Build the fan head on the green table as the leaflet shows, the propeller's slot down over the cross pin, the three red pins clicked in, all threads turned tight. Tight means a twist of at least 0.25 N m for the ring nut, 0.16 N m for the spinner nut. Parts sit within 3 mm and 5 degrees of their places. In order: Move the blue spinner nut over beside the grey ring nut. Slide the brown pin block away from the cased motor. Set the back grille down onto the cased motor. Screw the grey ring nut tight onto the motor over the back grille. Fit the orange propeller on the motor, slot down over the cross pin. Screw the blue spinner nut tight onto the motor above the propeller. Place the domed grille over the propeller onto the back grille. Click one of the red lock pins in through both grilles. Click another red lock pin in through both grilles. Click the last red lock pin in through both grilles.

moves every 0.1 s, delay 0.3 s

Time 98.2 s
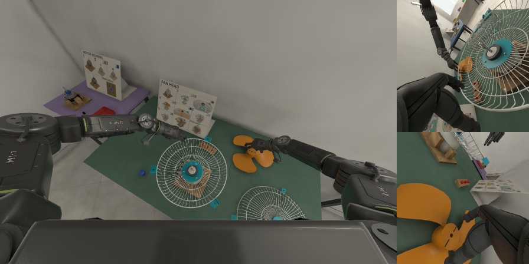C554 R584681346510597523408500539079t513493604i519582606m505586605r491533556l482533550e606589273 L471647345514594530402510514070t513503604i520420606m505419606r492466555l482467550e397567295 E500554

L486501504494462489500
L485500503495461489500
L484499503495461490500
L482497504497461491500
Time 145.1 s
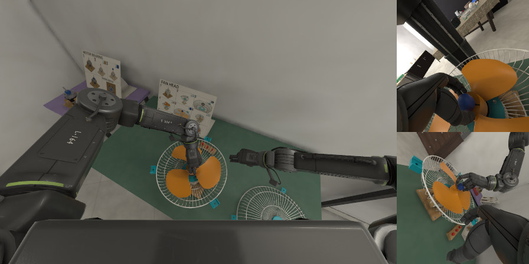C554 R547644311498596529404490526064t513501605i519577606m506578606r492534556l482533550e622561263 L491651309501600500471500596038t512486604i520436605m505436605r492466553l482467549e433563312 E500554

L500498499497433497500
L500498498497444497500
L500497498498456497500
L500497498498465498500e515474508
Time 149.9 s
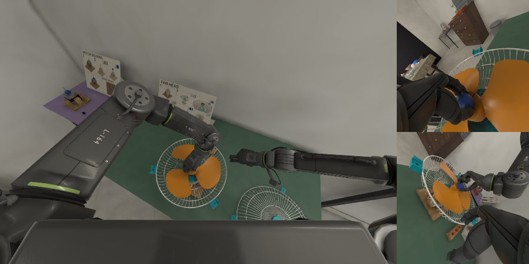C554 R546644311498596529404490526064t513501605i519577606m506578606r492534556l482533550e622561263 L490651309500600499581500558024t513480604i520444605m505443605r492464547l482465543e455559313 E500554

L499499499500513500500
hold
hold
hold
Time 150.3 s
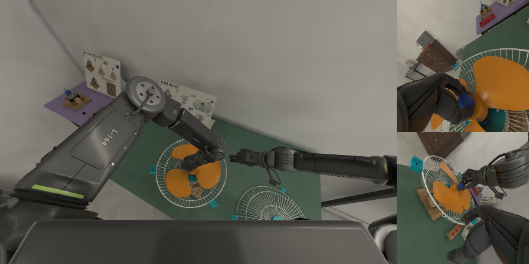C554 R546644311498596529404490526064t513501605i519577606m506578606r492534556l482533550e622561263 L490651309499600499600501508024t513480604i520444605m505443605r492464547l482465543e463555312 E500554

L499499499501498500500t500480494i499506498m500509496
L499499499501494499500t500493499i500502500m500503499
L499499499501485499500t500501500i500499500m500499500
L499499499500473499500t500501500i500499500m500499500
L499499499500458500500t501501500i500498500m500498500
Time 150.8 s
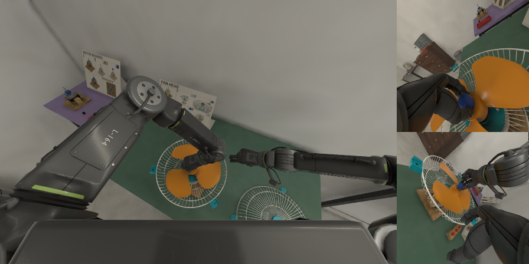C554 R546644311498596529404490526064t513501605i519577606m506578606r492534556l482533550e622561263 L490651309499600499600501506024t513480604i520444605m505443605r492464547l482465543e464555312 E500554

L500499499500445500500t501502500i500497500m500498500
L500499499500437500500t501505500i500494500m500495500r500501501l500500501
L499500499500434499500i500495500r500502503l501502502
L499500499500432499500t500502500r500501505l500502504
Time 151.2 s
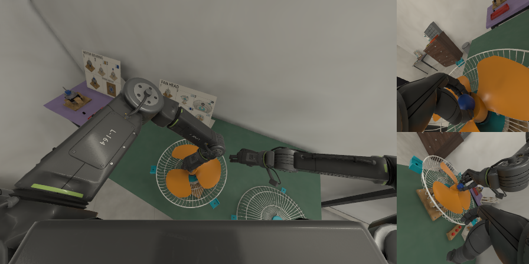C554 R547644311498596529404490526064t513501605i519577606m506578606r492534556l482533550e622561263 L491651309500600500595500530029t512482604i520442605m506441605r492464547l482465543e461557313 E500554

L499500499500431499500r500501503l500501503e450514499
L499499499499431499500r500500502l500500502
L498499499499431499500r500500502l500500501
L498499499498431497500l500500501
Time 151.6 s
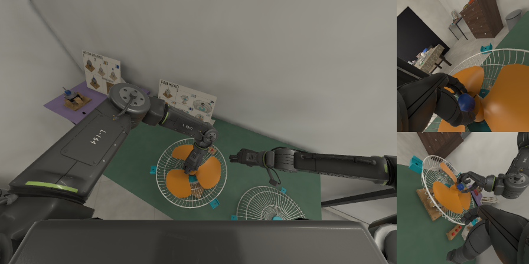C554 R547644311498596529404490526064t513501605i519577606m506578606r492534556l482533550e622561263 L491651309500600500554500584038t513487604i520436605m506436605r492466550l482467545e450561313 E500554

L499499499498431496500l500500501
L499499499497431496500r500500502l501500501
L499499499497431496500l501500501
L499499499497430496500r500500502l500500501
